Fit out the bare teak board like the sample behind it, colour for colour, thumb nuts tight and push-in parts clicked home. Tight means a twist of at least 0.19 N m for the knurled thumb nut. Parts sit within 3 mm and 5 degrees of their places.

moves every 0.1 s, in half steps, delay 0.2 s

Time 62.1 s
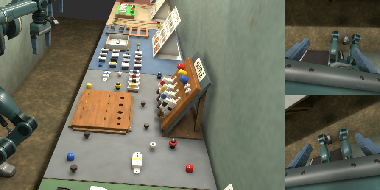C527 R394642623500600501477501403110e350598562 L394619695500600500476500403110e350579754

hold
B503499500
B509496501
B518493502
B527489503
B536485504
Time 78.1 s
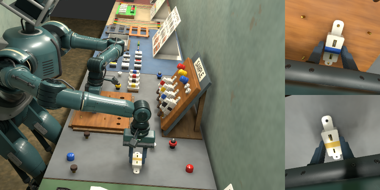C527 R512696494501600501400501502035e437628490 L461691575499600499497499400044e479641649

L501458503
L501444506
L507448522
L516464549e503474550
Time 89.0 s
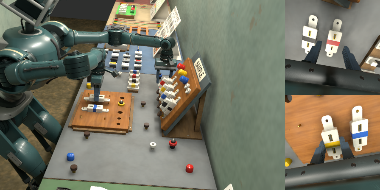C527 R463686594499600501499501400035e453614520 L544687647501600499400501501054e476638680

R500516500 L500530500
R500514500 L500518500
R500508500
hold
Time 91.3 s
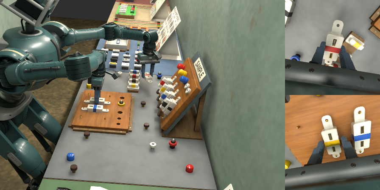C527 R463687594499600501499501400044e453615520 L518679648501600500407501464035e466637702

R553480463500500500496 L399500460499446502500
R571494451 L405502452499446502500
R580500445 L409502442499446502500
R583500442 L414500434499446502500
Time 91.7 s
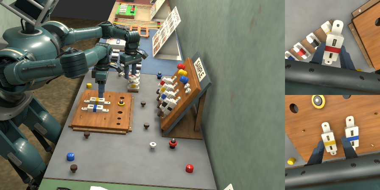C527 R470679589499600501499501400043e451612516 L496679642501600499429501430035e461638708

R584500441e498510489 L420500428499446502500e532490454
R584502441 L425504422499448502500
R584500441 L431510419499450502500
R584504441 L442518424499460502500
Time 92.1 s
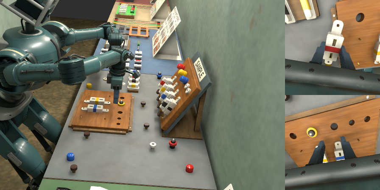C527 R488679577499600501499501400040e450616512 L477679628501600499463500407035e466637702

R583510442 L455526437499470502500
R581520443 L473524461500482500500
R577526448 L489516481500492500500
R560524460
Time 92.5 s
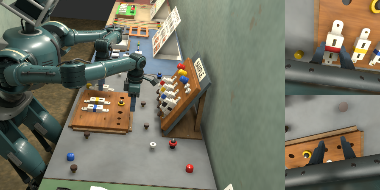C527 R507680564499600501499501400040e452620512 L464683612500600499493499400035e474638686

R538516475
R517508489
R506502499
R502500501
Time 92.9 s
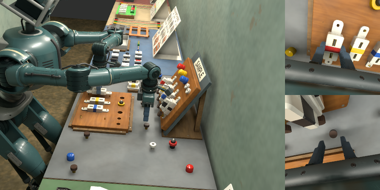C527 R521685554499600501499501400040e455625517 L462685610500600499497499400035e475639684

hold
hold
hold
R501524498 L500504500498498499500
R502544497499500497500 L500510500
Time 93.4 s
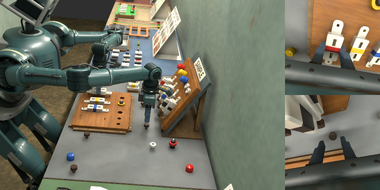C527 R521685554500600501499501400040e455626517 L462685610500600499496499400035e475639684

R501542498 L500516500
R500524500500500500460 L500518500
L500516500
L500514500
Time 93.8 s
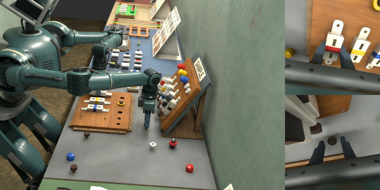C527 R522692554501600500499500400040e455629517 L462687610500600499497499400035e475640684

R500500500 L498508499
hold
hold
hold
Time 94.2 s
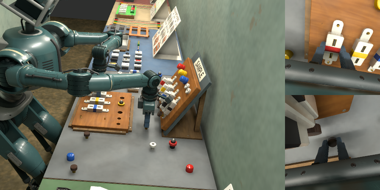C527 R521693554501600500499500400022e456629517 L462690610500600499497499400035e475641684

L497506501500500500510
L497506501500500500509
L500504500
hold
R493492503500494500500 L500490500
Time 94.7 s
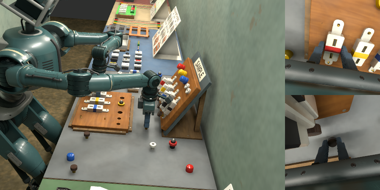C527 R521693554501600501499501400022e455630517 L462690610500600499497499400044e475642684

R481476507500484500500 L500474500
R463456512500474500500e483468475 L502456501
R443440518500468500500e478454469 L505442503
R427440524500464500500 L518440517
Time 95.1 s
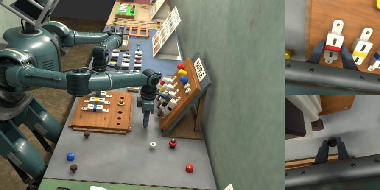C527 R520691555501600501505500400022e455628515 L462688610500600499497499400044e475640684

R421450525501462503500 L538450537
R420468527501462503500 L555468555500500500504
R420488527499464502500 L570486568501500498500e469492566
R420498527500464500500 L576498574
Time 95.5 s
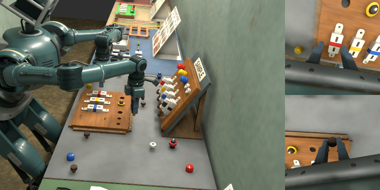C527 R505678559501600501531501405022e449619507 L466676614500600499497499400044e473635688

R421500525502462501500 L578500575499500497500
R421500525501462503500 L579500573
R422500528499462502500e489490491 L578500575
R420502527500464500500 L578502575501500498500
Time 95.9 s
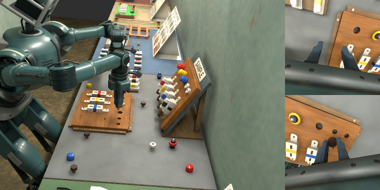C527 R487677565501600501557500418022e444618501 L483674629502600499497499400048e466635702

R421502525500464500500 L576500574
R423500526500462500500 L579500573502500497500
R423500526499462502500 L579500573501500496500
R427502524501464503500e501492506 L578500575
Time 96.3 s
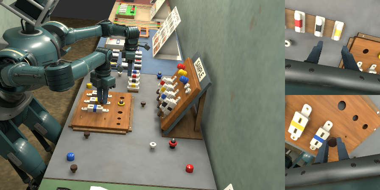C527 R469677570501600501578500437022e442616499 L500674646502600499497499400048e460636709

R436506520502464501500 L578500575
R454514515500470500500 L577506572
R475524510499482502500 L580516572502500497500e512496486
R491526503 L578526571e514500483
